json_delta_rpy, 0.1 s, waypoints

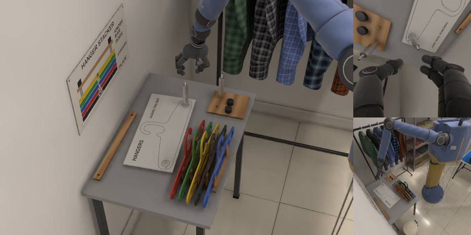R 6 -1067 982, -2 -28 -96, 79 -59 16, 44, tips 0 -34 176, 15 33 178, -15 32 178. Base. Camera 1211 302 2504, -45 -55 -71, -75 66 -3

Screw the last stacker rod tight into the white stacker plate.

{"arm": {"position": {"x": -34.6, "y": 10.8, "z": 4.9}, "rotation": {"roll": -1.9, "pitch": 11.3, "yaw": 28.1}, "thumb": {"thumb_x": 0.0, "thumb_y": -0.9, "thumb_z": -0.1}, "index": {"index_x": 0.0, "index_y": -0.1, "index_z": 0.1}, "middle": {"middle_x": 0.0, "middle_y": -0.2, "middle_z": 0.0}}, "base": {"forward": 0.0, "left": -0.1, "turn_left": 0.0}}
